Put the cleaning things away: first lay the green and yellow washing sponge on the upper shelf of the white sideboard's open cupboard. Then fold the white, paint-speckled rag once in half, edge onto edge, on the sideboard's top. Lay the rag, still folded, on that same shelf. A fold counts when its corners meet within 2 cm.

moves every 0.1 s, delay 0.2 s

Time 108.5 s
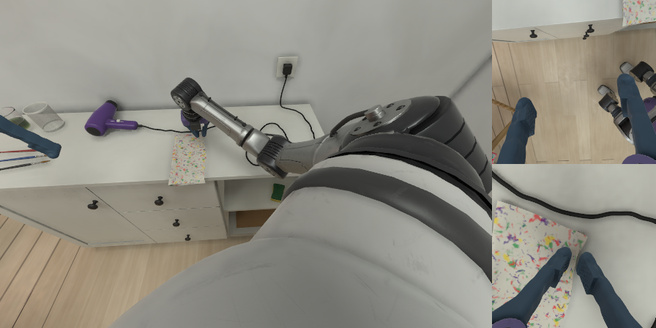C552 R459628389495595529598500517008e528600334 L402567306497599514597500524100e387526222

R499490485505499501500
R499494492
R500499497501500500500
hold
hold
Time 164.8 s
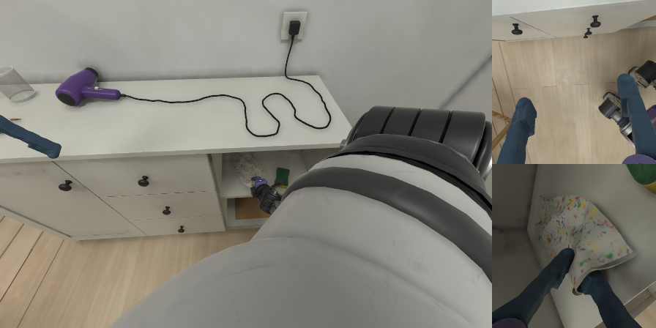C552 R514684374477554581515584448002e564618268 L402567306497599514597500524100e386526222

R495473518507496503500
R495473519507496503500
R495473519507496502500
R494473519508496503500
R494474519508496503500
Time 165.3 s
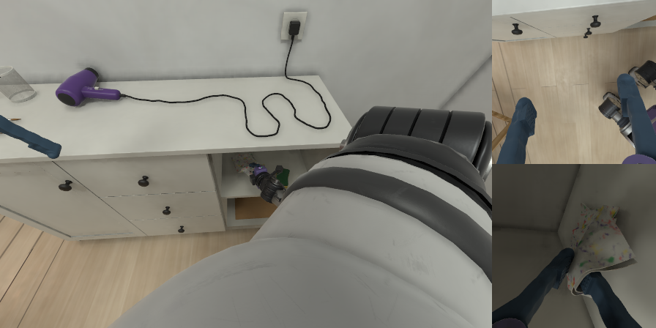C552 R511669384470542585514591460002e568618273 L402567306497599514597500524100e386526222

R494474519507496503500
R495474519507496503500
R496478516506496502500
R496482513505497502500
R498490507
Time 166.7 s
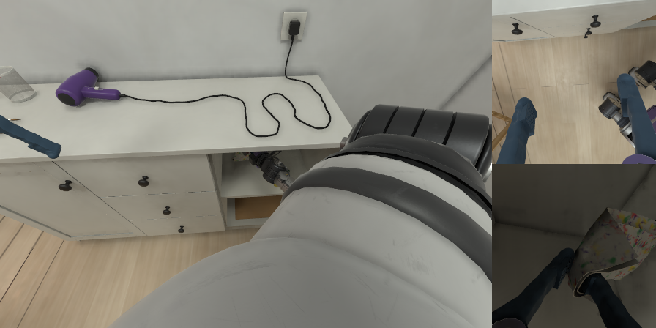C552 R507650398458524588510597479002e570618282 L402567306497599514597500524100e386526222

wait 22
R502507492499500499500
R505514485497501499500
R506517483496502499500
R506517483496502498500
R506518482496502498500
R505519483496502498500e500499488
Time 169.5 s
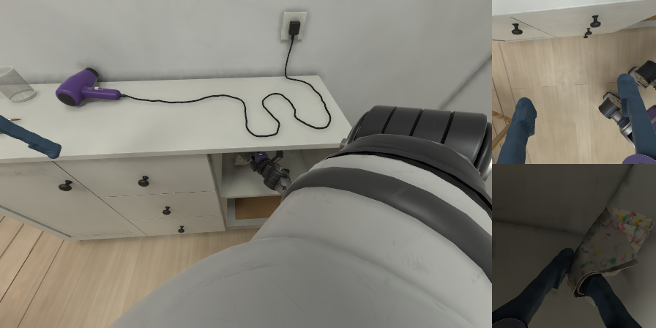C552 R509655392460529587512596474002e569618277 L402567306497599514597500524100e386526222

R505522484495502497500e502499492
R504524484494501497500e502499494
R504525484493501498500
R504525485493502498500
R504524485494502497500
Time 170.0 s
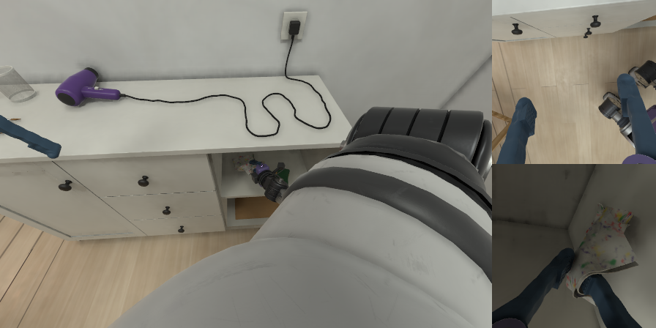C552 R512667382465539585515592465002e569617271 L402567306497599514597500524100e386526222

R504522486494502497500
R504521487494502498500
R504521488494502498500
R503520489494502498500
R502518490495502498500
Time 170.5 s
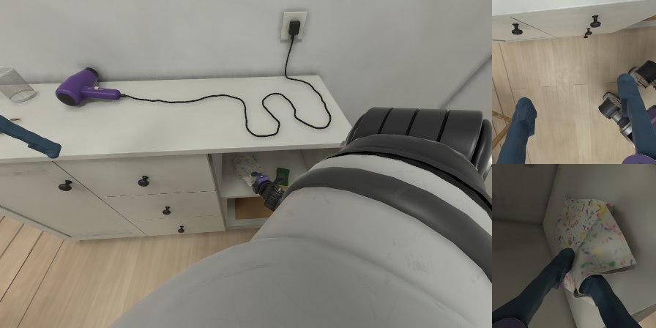C552 R514680375470550581517587454002e568617268 L402567306497599514597500524100e386526222

R502516492496502498500e499500502
R503514494496501498500e502500504
R502508497e501500502
R500503498499500500500e501500501
hold
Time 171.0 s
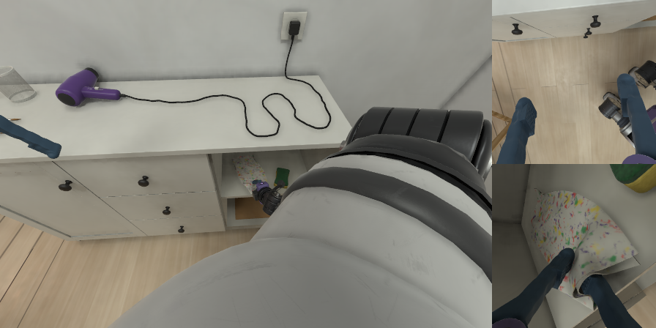C552 R515688370474557578519582446002e567617268 L402567306497599514597500524100e386526222

R500500500
hold
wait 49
R500497500500500500515
R500495498
R503497491
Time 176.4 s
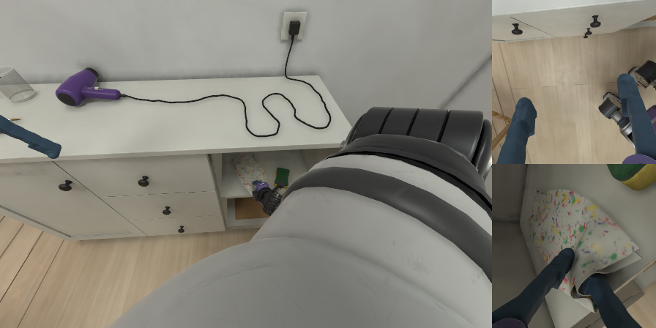C552 R515689370474557578519582446002e567617268 L402567306497599514597500524100e386526222

R506498485
R507498481
R508497481500500500511
R510493482
R513488482500500500521
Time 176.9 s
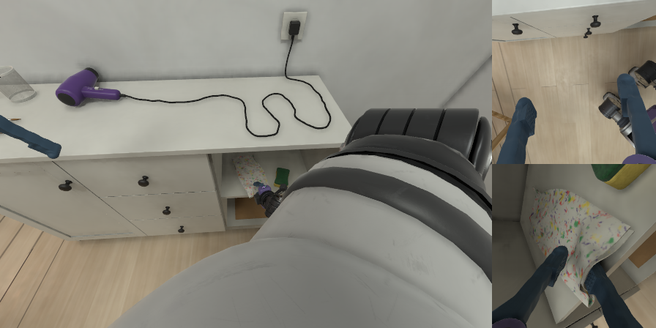C552 R518687363474558577519582446022e570615260 L402567306497599514597500524100e386526222

R516480484e524486485
R519475486500500500517e529483488
R517477489e525484491
R513483492e518487493
R506491496e509493496
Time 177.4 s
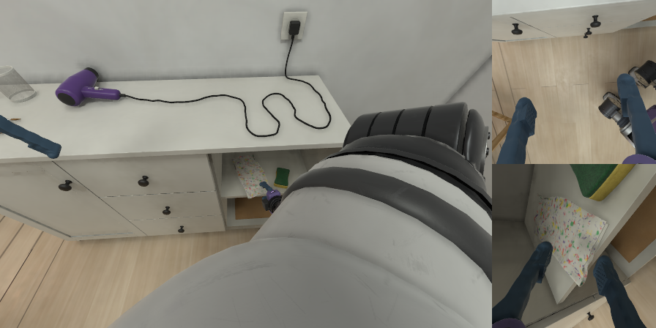C552 R525678355474558577519582445059e579609254 L402567306497599513597500524100e386526222

R502497499e502498498
Re499500499
hold
hold
hold
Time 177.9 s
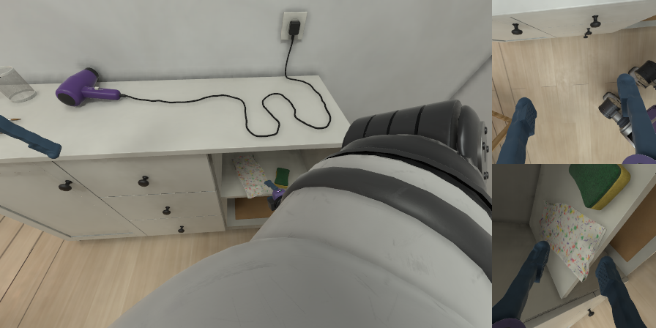C552 R529674353474558577519582445059e584605252 L402567306497599514597500524100e386526222

R499500501501499498500
R499500502502497496500
R499500502502495494500e500501502
R499499502503494492500
R498499503504493490500e499502502
R498499504505491487500e499502503
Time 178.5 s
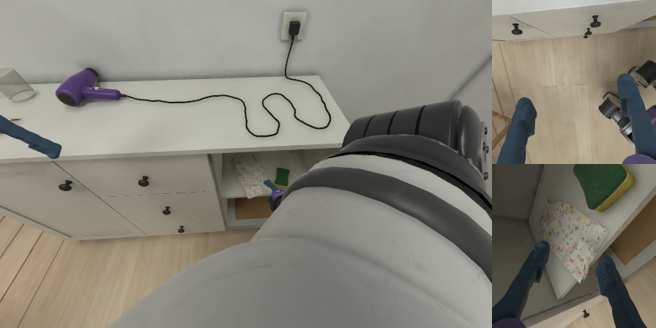C552 R528674353474557578528581449059e584605252 L402567306497599514597500524100e386526222

R498499505505490485500e499502503
R498499505506488484500e499502503
R498498505506487482500e499502504
R498498506507486480500e498503504
R497498507507485479500e498503505
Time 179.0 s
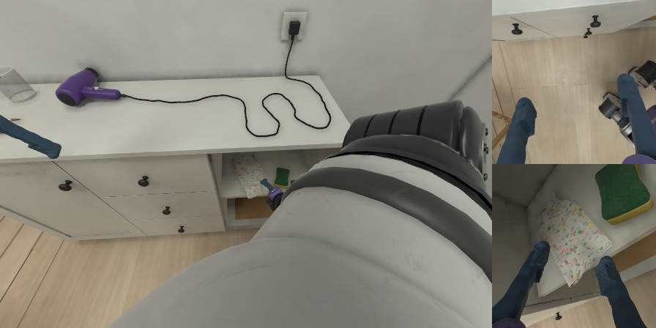C552 R527673356474557578558574466059e583607254 L402567306497599514597500524100e386526222

R497498507508485478500e498503505
R497498507508484476500e498503506
R496498507508483475500e498503506
R496498508509482474500e498503506
R497498508509482474500e498504506
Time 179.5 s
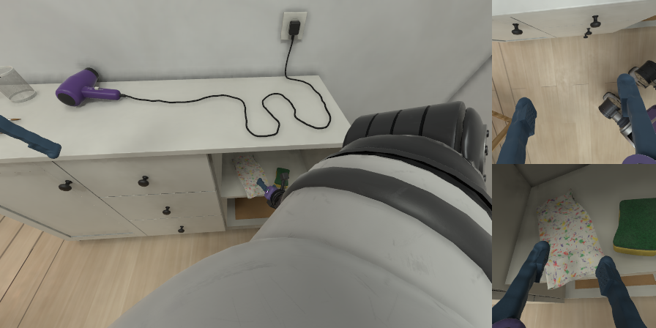C552 R526672359475556579587549493059e583608256 L402567306497599514597500524100e386526222

R497497508509482473500e497504505
R496497508509482473500e497503506
R496497508509482473500e497503506
R497497508509481472500e498503506
R497497509509482473500e498503506
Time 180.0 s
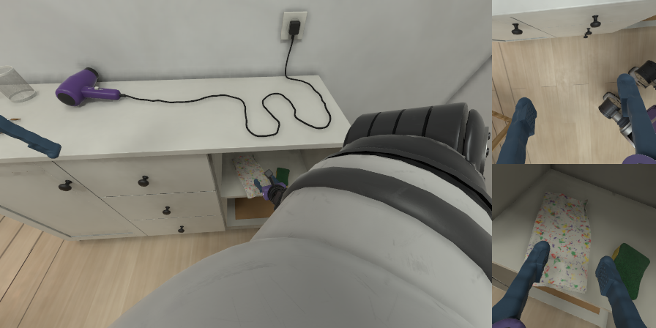C552 R524671364476555580596499529059e581610260 L402567306497599514597500524100e387526222

R496497508508483474500e497503506
R497497507508483474500e497503506
R497497507508483475500e498502505
R497497507508484476500e497502505
R497497507507485477500e497502505
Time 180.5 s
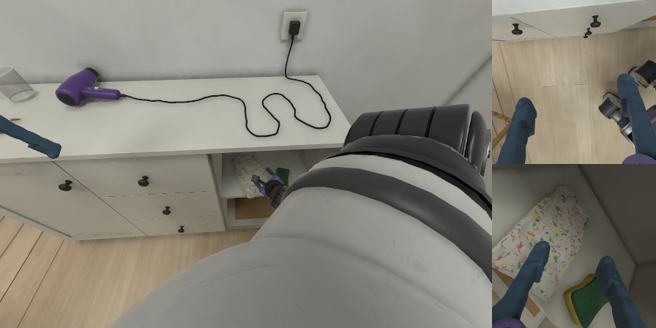C552 R522669368476554581567449554059e580611263 L402567306497599514597500524100e386526222

R498498506506487479500e498502505
R498498506506488480500e498502505
R497498505506488482500e498502504
R498498505505489484500e499502504
R499498504504491485500e499502503
